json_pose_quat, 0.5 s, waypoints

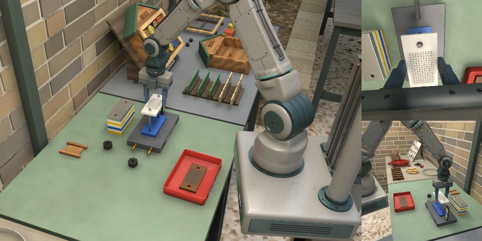R 451 -294 141, 0 0 -100, -97 26 0, 55. Base. Camera 339 897 944, 1 -80 -60, -100 -5 5
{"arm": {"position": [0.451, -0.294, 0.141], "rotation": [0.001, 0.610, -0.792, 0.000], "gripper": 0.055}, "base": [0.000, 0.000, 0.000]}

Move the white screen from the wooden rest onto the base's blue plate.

{"arm": {"position": [0.451, -0.294, 0.117], "gripper": 0.045}}
